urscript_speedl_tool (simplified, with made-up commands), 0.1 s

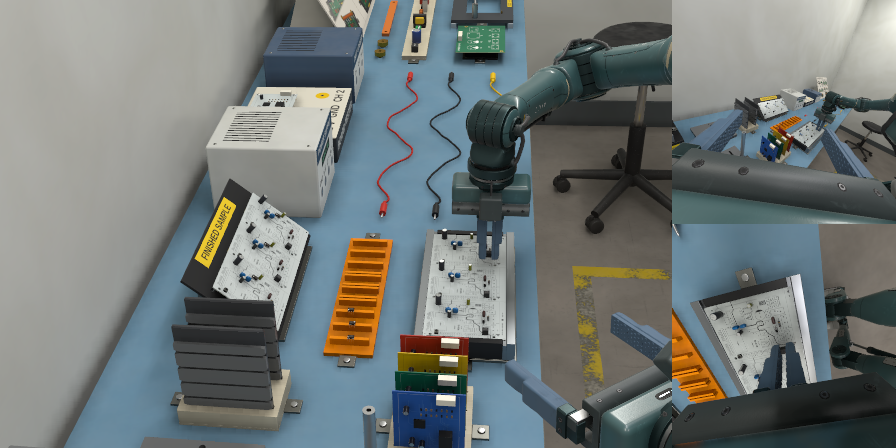R 186 824 1195, 0 100 -2, 99 0 -15, 7. L 178 560 649, -49 7 87, 87 0 49, 110. Base. Camera 881, -3 54 84, 100 5 0

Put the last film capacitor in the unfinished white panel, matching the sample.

right: speedl(in_tool([0.000, 0.003, 0.003, 0.00, 0.00, 0.00]), a=5)
right: rq_move(254)
left: speedl(in_tool([0.000, 0.000, 0.000, 0.00, 0.00, 0.00]), a=5)
left: rq_move(0)
set_base([0.000, 0.000, 0.00])
